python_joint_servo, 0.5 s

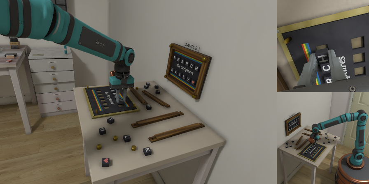R joints -46 5 109 0 66 -56, 494 443 825, 0 0 -100, -98 -20 0, 22. Camera 390 -291 1246, 22 87 -45, 97 -20 9
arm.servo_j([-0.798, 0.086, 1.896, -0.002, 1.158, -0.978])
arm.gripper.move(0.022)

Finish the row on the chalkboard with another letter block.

arm.servo_j([-0.798, 0.100, 1.926, -0.002, 1.115, -0.977])
arm.gripper.move(0.000)
